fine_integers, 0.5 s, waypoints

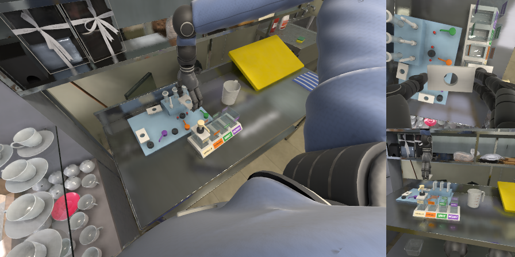R 667 -242 267, 2 0 -100, -95 -31 -2, 100, tips 0 -61 177, 15 61 178, -15 61 178. Head -24 53. Camera 125 -36 805, 54 -24 -80, -40 -92 0
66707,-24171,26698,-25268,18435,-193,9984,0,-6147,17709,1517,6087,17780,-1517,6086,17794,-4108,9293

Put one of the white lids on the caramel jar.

58857,-32216,24949,-24968,19034,-60,8538,0,-5452,17726,1517,5497,17838,-1517,5480,17879,-4058,9175
